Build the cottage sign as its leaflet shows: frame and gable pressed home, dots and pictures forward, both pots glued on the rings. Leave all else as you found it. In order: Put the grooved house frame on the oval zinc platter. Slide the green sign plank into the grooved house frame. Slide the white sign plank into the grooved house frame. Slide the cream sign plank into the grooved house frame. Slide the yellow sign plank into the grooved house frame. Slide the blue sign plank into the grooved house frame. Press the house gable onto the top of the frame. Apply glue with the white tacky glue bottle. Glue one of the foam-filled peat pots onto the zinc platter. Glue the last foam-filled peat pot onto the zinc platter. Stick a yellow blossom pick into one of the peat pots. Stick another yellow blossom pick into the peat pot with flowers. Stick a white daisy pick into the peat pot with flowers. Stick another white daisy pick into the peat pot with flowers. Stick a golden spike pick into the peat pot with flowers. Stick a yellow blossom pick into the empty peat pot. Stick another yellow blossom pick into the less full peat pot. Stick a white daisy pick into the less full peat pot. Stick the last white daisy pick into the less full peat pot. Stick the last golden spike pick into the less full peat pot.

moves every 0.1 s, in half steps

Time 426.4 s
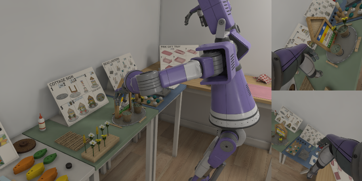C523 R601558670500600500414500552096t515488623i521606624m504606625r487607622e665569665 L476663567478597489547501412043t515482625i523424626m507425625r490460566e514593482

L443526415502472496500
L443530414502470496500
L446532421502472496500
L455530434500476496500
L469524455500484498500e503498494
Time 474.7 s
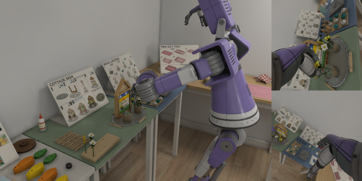C523 R601558670500600500414500552096t515488623i521606624m504606625r487607622e665569665 L498665598456589489525500403028t516475624i522433625m505432625r490460566e513612506

L498504500
L496506500
L496508500
L496508500500502498500
L494508501
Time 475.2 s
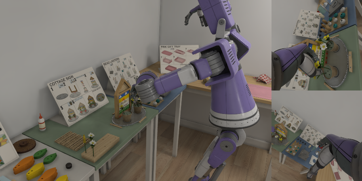C523 R601558670500600500414500552096t515488623i521606624m504606625r487607622e665569665 L497667598457589489525500403028t516475624i522433625m505432625r490460566e514612506

L494508501
L496510500
L496510498
L498508498
L498506498
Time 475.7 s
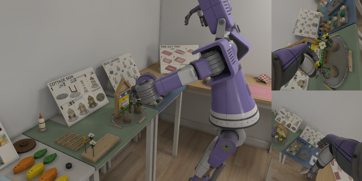C523 R601558670500600500414500552096t515488623i521606624m504606625r487607622e665569665 L496669598457589489525500403028t516475624i522433625m505432625r490460566e514613506

L498508500
L498510500
L498510500
L498508498
L498508498
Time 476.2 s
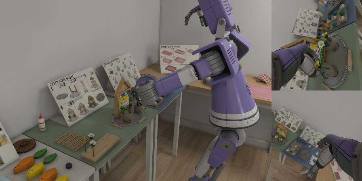C523 R601558670500600500414500552096t515488623i521606624m504606625r487607622e665569665 L495672598457589489524500403028t516475624i522433625m505432625r490460566e515614506

L496510498
L498510500
L498510500e500498502
L498508500
L498508500
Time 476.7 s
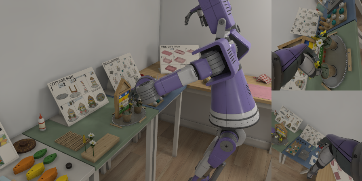C523 R601557670500600500414500552096t515488623i521606624m504606625r487607622e665569665 L494674598457589489525500403028t516475624i522433625m505432625r490460566e515614506

hold
hold
hold
Lt499499500i500500501m499500500
Lt499500500i500501500m500501500
Lt500501500i500499500m500499500
